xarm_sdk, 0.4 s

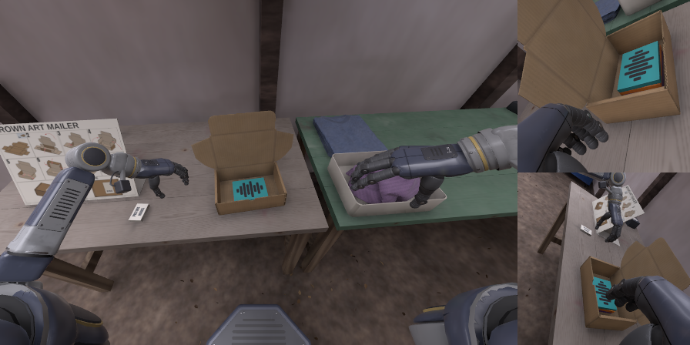R 342 -270 296, 4 13 -99, 30 94 14, 96, tips 15 -16 121, 21 109 122, 4 110 124, -13 111 119, -28 109 99. L 488 284 128, 2 -7 -100, -65 76 -6, 67, tips 15 -5 124, 21 -87 125, 4 -87 125, -12 -88 122, -27 -88 110. Base. Head 0 48. Camera 111 0 624, 67 0 -74, 0 -100 0
right.set_servo_cartesian([342.4, -270.0, 296.2, 172.0, 0.1, 162.1])
right.set_gripper_position(850)
right.move_thumb(15.0, -16.2, 120.9)
right.move_index(20.9, 109.4, 122.1)
right.move_middle(3.8, 109.8, 123.5)
right.move_ring(-12.5, 111.2, 119.4)
right.move_little(-28.5, 108.6, 99.4)
left.set_servo_cartesian([487.9, 283.6, 127.6, -176.4, -1.7, -139.6])
left.set_gripper_position(595)
left.move_thumb(15.2, -4.6, 124.4)
left.move_index(21.2, -86.7, 125.3)
left.move_middle(4.5, -87.1, 125.3)
left.move_ring(-12.4, -87.7, 121.6)
left.move_little(-27.2, -87.7, 109.6)
base.move(0.0, 0.0, 0.0)
head.move(0.0, 48.0)

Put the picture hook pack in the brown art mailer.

right.set_servo_cartesian([342.6, -269.9, 296.2, 172.0, 0.0, 162.1])
right.move_thumb(15.4, -16.2, 120.8)
right.move_index(20.9, 110.0, 122.1)
right.move_middle(4.3, 110.2, 123.4)
right.move_ring(-12.5, 110.8, 119.2)
right.move_little(-28.5, 108.4, 99.5)
left.set_servo_cartesian([468.6, 396.9, 128.9, -178.1, -0.3, -166.4])
left.set_gripper_position(583)
left.move_thumb(15.1, -6.6, 124.4)
left.move_index(20.7, -87.5, 125.3)
left.move_middle(3.4, -87.3, 125.3)
left.move_ring(-12.4, -87.5, 121.6)
left.move_little(-27.2, -90.6, 108.4)
base.move(0.1, 0.2, 0.0)
head.move(-0.1, 48.0)
